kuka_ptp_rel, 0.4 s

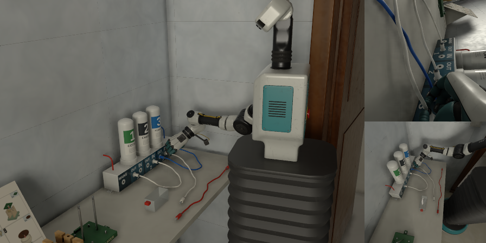R joints 27 29 58 77 -63 -121, 573 -379 851, 63 -5 -77, 16 98 8, 0, tips 19 36 105, 19 56 107, 6 43 70, -10 41 62, -22 40 56. Torso joints 435. Base. Camera -136 1238 1646, 34 -88 -33, -94 -35 -4

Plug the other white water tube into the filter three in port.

PTP_REL {A1 1.85, A2 -0.47, A3 -2.79, A4 -0.30, A5 -0.21, A6 -1.32}
SET_thumb({thumb_x 0.5, thumb_y 7.8, thumb_z -3.8})
SET_index({index_x 1.3, index_y -6.2, index_z -3.3})
SET_middle({middle_x 0.1, middle_y 0.9, middle_z -3.8})
SET_ring({ring_x 0.8, ring_y 0.0, ring_z -2.7})
SET_little({little_x 0.7, little_y 0.0, little_z -2.3})
SET_base({forward -0.3, left 0.1, turn_left -0.03})
